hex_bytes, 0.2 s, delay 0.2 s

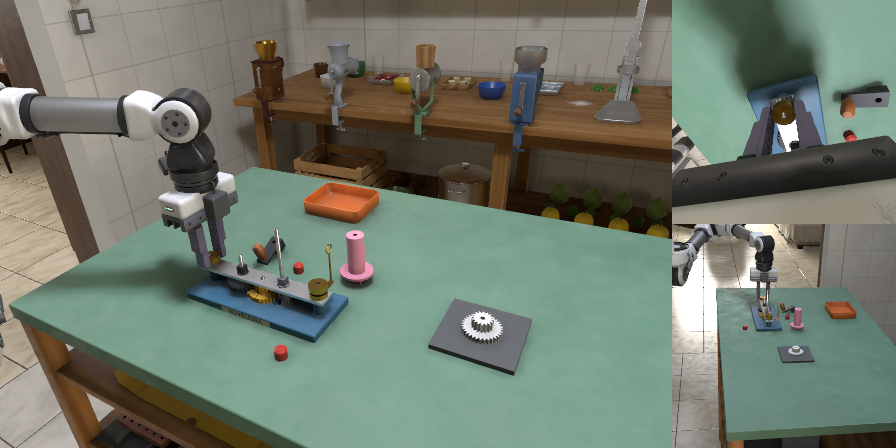R -222 398 659, -1 100 0, 53 0 85, 25. Base. Camera 458, -3 47 88, 100 6 0

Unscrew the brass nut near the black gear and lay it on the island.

800800800800800800A2B800800800
